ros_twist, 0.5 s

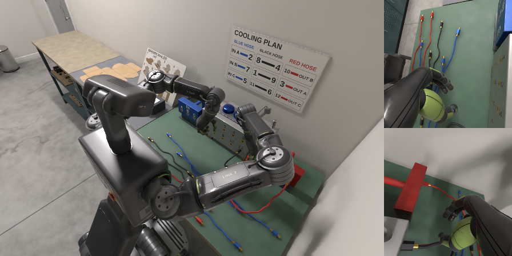R 504 -242 197, 16 10 -98, -26 -96 -14, 31, tips 15 24 124, 24 69 125, 6 69 125, -10 40 66, -22 39 59. L 464 -1 198, 33 -31 -89, 61 -65 45, 30, tips 15 -25 124, 24 -69 125, 6 -70 125, -10 -41 66, -21 -39 60. Base. Camera -111 -452 922, 50 51 -70, 73 -69 2

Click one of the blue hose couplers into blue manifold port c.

right_twist: {linear: {x: 0.000, y: -0.001, z: 0.000}, angular: {x: 0.00, y: 0.00, z: 0.00}}
right_gripper: {position: 0.031}
right_thumb: {thumb_x: 0.000, thumb_y: 0.000, thumb_z: 0.000}
right_index: {index_x: 0.000, index_y: 0.000, index_z: 0.000}
right_middle: {middle_x: 0.000, middle_y: 0.000, middle_z: 0.000}
right_ring: {ring_x: 0.000, ring_y: 0.000, ring_z: 0.000}
right_little: {little_x: 0.000, little_y: 0.000, little_z: 0.000}
left_twist: {linear: {x: 0.000, y: -0.001, z: 0.000}, angular: {x: 0.00, y: 0.00, z: 0.00}}
left_gripper: {position: 0.030}
left_thumb: {thumb_x: 0.000, thumb_y: 0.000, thumb_z: 0.000}
left_index: {index_x: 0.000, index_y: 0.000, index_z: 0.000}
left_middle: {middle_x: 0.000, middle_y: 0.000, middle_z: 0.000}
left_ring: {ring_x: 0.000, ring_y: 0.000, ring_z: 0.000}
left_little: {little_x: 0.000, little_y: 0.000, little_z: 0.000}
cmd_vel: {linear: {x: -0.041, y: -0.065}, angular: {z: 0.407}}
